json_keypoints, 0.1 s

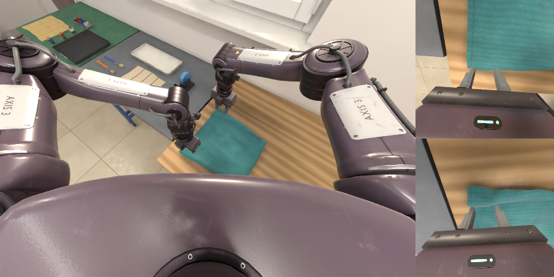R 572 -50 83, 0 0 -100, -56 -83 0, 44. L 349 98 84, 0 -1 -100, -56 -83 1, 44. Base. Camera 119 3 666, 43 2 -90, 4 -100 0
{"right": {"points": [572.0, -50.0, 203.2, 589.6, -23.9, 83.1, 553.8, -77.0, 83.4]}, "left": {"points": [349.7, 98.3, 203.8, 331.7, 71.3, 84.0, 367.2, 124.0, 83.6]}, "base": [0.0, 0.0, 0.000]}

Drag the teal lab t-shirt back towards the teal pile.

{"right": {"points": [583.1, -32.1, 196.6, 601.3, -5.8, 76.6, 565.5, -59.0, 76.6]}, "left": {"points": [361.9, 115.6, 197.1, 344.1, 88.8, 77.2, 379.6, 141.6, 77.0]}, "base": [0.0, 0.1, 0.000]}
